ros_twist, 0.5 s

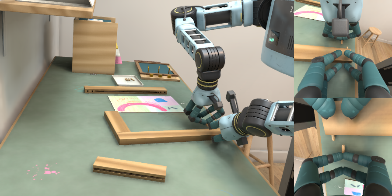R 292 -53 11, -13 -22 -97, 97 15 -17, 0, tips 19 -6 109, 19 7 109, -19 5 108, -19 -5 108. L 276 55 29, 3 -84 -54, -97 -14 17, 4, tips 19 10 131, 19 -10 131, -19 -10 131, -19 10 131. Base. Camera 644 892 396, -16 -94 -31, -99 14 10

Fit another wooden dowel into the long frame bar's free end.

right_twist: {linear: {x: -0.001, y: 0.002, z: -0.010}, angular: {x: 0.00, y: 0.00, z: 0.00}}
right_gripper: {position: 0.000}
right_thumb: {thumb_x: 0.000, thumb_y: -0.010, thumb_z: 0.010}
right_index: {index_x: 0.000, index_y: 0.014, index_z: 0.011}
right_middle: {middle_x: 0.000, middle_y: 0.011, middle_z: 0.012}
right_ring: {ring_x: 0.000, ring_y: -0.012, ring_z: 0.012}
left_twist: {linear: {x: 0.000, y: 0.000, z: 0.000}, angular: {x: 0.00, y: 0.00, z: 0.00}}
left_gripper: {position: 0.004}
left_thumb: {thumb_x: 0.000, thumb_y: 0.000, thumb_z: 0.000}
left_index: {index_x: 0.000, index_y: 0.000, index_z: 0.000}
left_middle: {middle_x: 0.000, middle_y: 0.000, middle_z: 0.000}
left_ring: {ring_x: 0.000, ring_y: 0.000, ring_z: 0.000}
cmd_vel: {linear: {x: 0.000, y: 0.000}, angular: {z: 0.000}}
